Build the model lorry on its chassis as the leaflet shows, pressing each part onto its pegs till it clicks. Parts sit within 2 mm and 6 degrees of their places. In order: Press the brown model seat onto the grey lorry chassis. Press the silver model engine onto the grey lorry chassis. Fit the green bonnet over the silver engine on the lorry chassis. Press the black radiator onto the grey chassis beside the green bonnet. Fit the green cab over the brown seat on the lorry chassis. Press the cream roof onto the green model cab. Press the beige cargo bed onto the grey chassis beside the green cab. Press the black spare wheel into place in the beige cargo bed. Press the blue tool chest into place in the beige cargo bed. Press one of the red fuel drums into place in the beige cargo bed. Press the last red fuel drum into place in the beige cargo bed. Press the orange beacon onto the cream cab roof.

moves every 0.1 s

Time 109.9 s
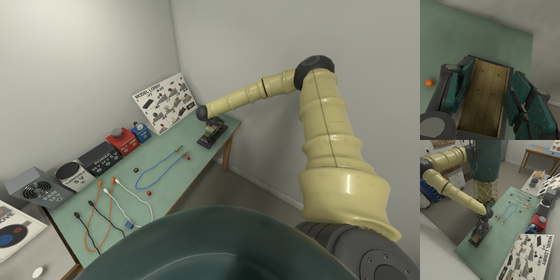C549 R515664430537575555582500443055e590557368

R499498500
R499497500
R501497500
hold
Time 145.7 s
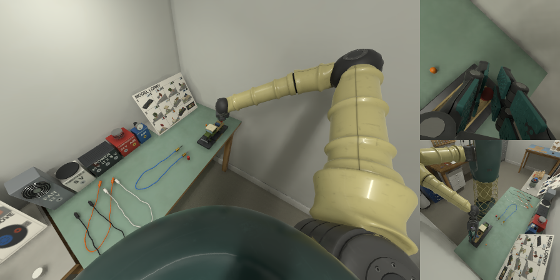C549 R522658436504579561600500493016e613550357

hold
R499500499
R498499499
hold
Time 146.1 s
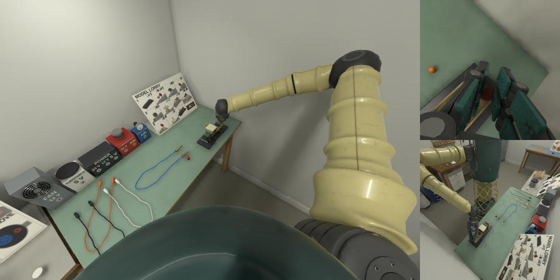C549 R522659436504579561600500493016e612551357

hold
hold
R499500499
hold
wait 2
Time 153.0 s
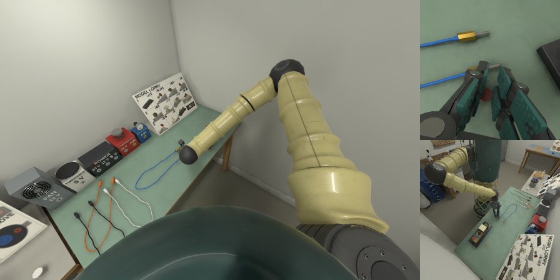C549 R468675370482579558596500529016e571562372

hold
hold
R500500500500500500493
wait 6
R499499499
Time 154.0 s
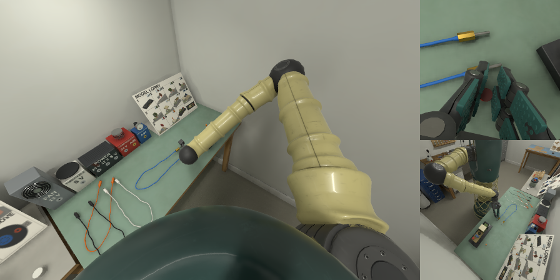C549 R468675370482579558596500529016e571562372

hold
R499500499
hold
hold
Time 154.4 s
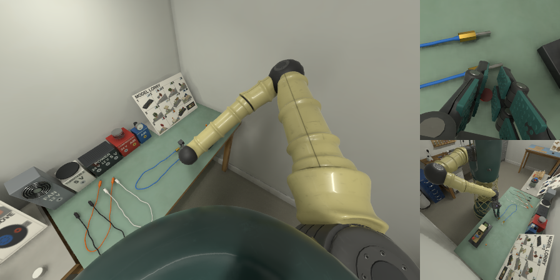C549 R468675369482579558596500529016e570562372

R502484501
R505468502500499500500
R515460504500498500500
R526462506500498499500
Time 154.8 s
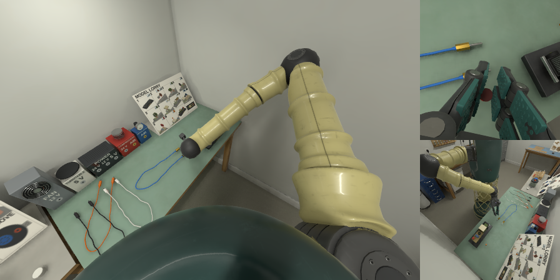C549 R471664370481579558595500531016e577553370

R535467509500498500500
R541474511500497500500
R542480516
R541484523500498500500
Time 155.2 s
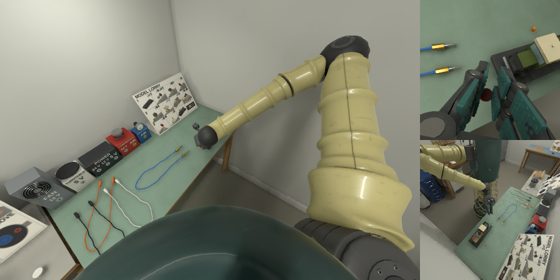C549 R490651377478579558594500535016e600543361

R535488531499497499500
R530491538
R523493543500499500500
R518494546500498500500
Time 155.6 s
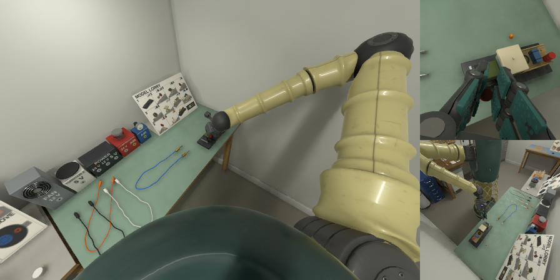C549 R502647394477579556592500538016e617539351

R515496548
R512496549501499500500
R511497548501499500500
R512499548500498500500
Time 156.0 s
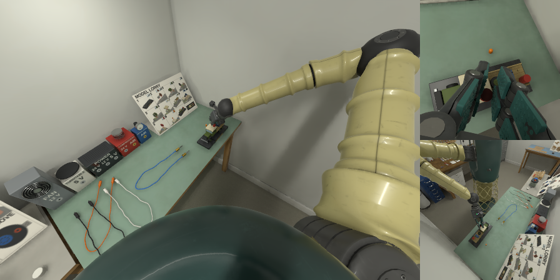C549 R508646416475579556592500540016e619537349

R513500548500498500500
R513503547
R513511543501498500500
R513519536
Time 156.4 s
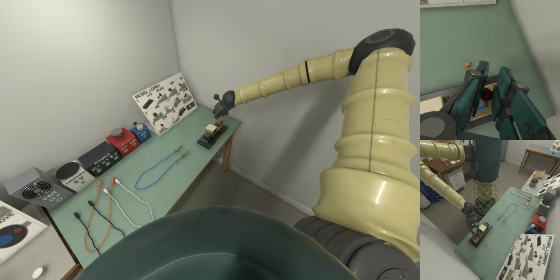C549 R514649436474579555590500543016e616537351

R509524521
R503525506
R500516499
R499505498
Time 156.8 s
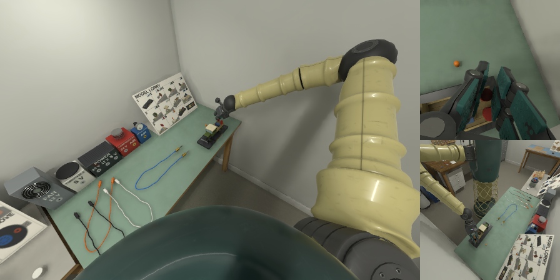C549 R516657439474579556590500543016e614543354

hold
hold
R500503499
R500506499
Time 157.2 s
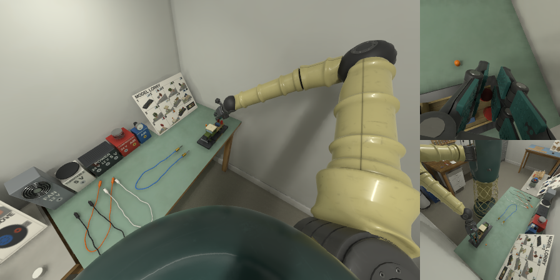C549 R516658439474579555590500543016e614544354

R500506500
R499504500500499500500
R500503499
R501502499500500500500
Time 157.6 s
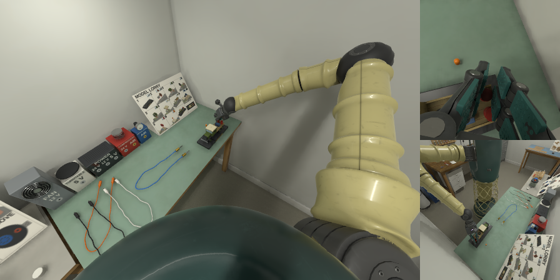C549 R516660439473579555590500544016e614545355

R499504500
R498505500
hold
hold
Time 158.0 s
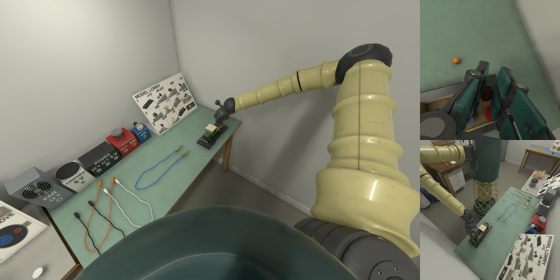C549 R516661439474579556590500543016e614546355

R499502500499500500515
R499500500500500500511
hold
hold
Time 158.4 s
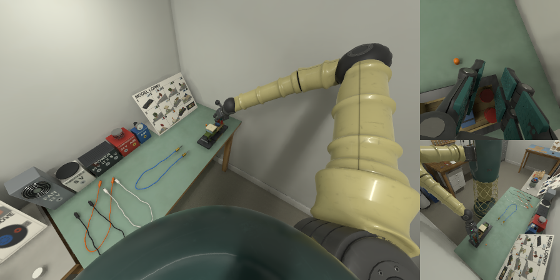C549 R516661439474579555590500543027e614546355

R501499499
hold
hold
hold
R499484500500501500500
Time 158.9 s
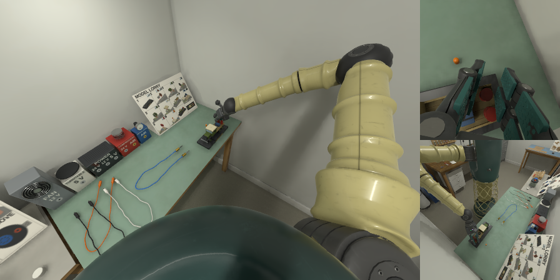C549 R516661439473579556590500543027e614546355

R498470500500503500528
R491472502500509500500
R482483504501515500500
R476496507501517500500
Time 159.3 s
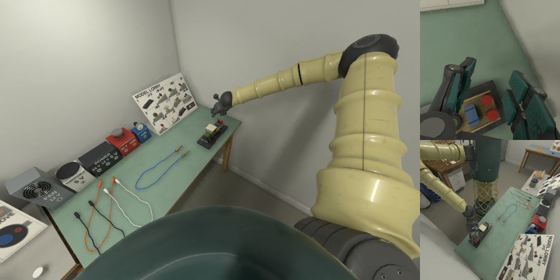C549 R514651440479579558594500534050e611541356

R475504507502518500500
R475508506502518500500
R475510505502518500500
R477514505502518500500
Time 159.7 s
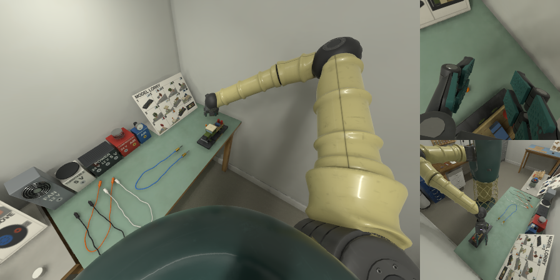C549 R502653443497577563600500505055e595544363

R479519504502517499500
R484522503502517499500
R489524502502517499500
R494525500502515500500
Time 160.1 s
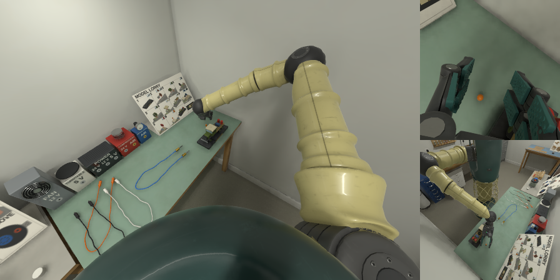C549 R495663445514576563598500478055e578552369

R497524499501511500500
R500514499501506500500
R500504500
hold
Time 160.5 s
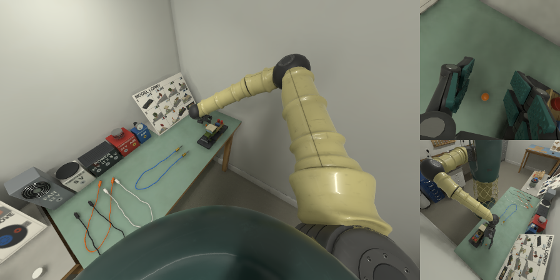C549 R494670444521575563595501468055e573557371

R500500499
hold
hold
R501500500
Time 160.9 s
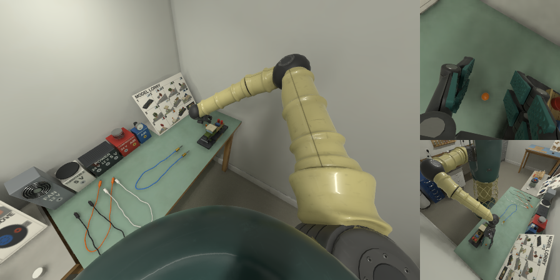C549 R494670444521575563595501468055e573557371

R502500500
hold
hold
hold
R501505500500500499473
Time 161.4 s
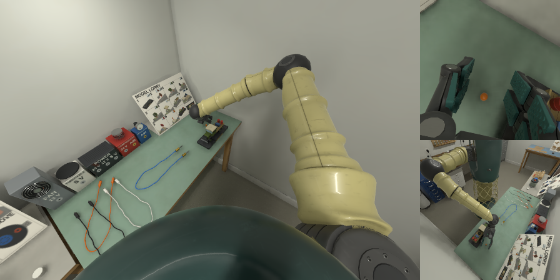C549 R495670444521575563595501468055e573557371

R502511500
R501514500500501500500
R500513500
R499510499
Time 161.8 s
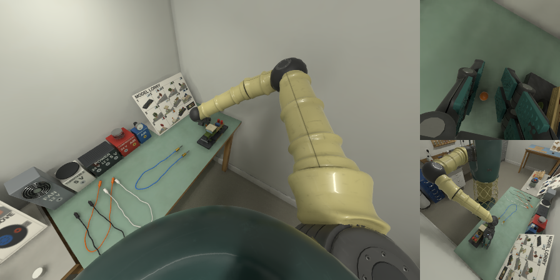C549 R496675445522575562594500467028e572561371

R499506499
R499503500
hold
hold
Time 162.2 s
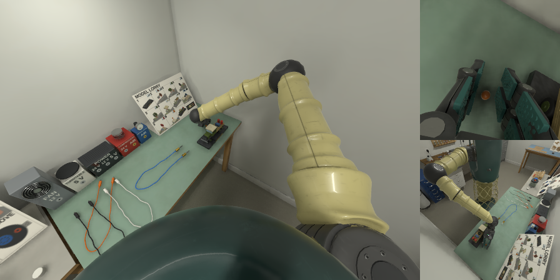C549 R495677445522575562594500467028e571562372

R500500500500499500479
hold
hold
hold
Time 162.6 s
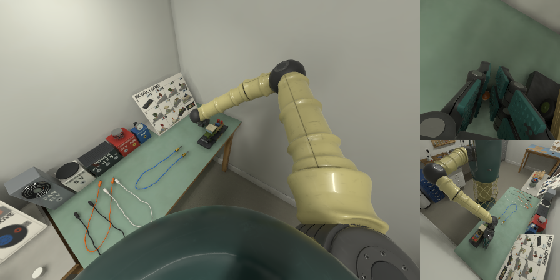C549 R495677445521575563595500468011e572562372

hold
hold
R500483499500499500500
R500466499500497500500
R500454495499492500500
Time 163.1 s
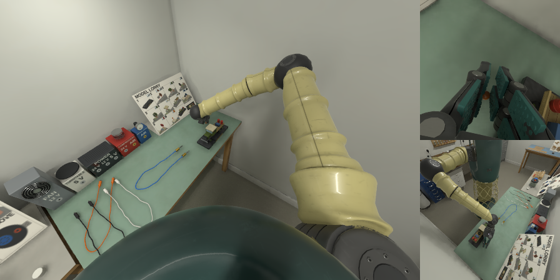C549 R495668444519575563596500471011e574557371

R502452490499487500500
R505455481500485500500
R508460473500485500500
R510467465500486500500
